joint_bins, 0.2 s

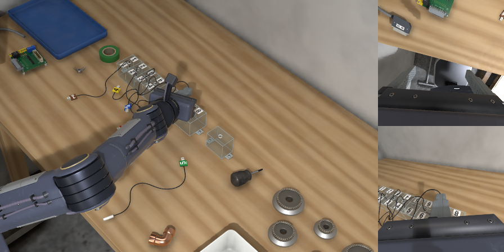R joints 47 43 47 89 5 -3 -61, 697 -316 102, 91 22 -35, 24 -97 3, 0. L joints -28 12 -13 97 -17 77 20, 409 180 150, 0 0 -100, 0 -100 0, 110. Torso joints 372. Camera -227 -1017 1191, 55 41 -72, 61 -79 2

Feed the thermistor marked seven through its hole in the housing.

128 129 128 129 127 126 128 1 128 128 128 128 128 128 128 255 128
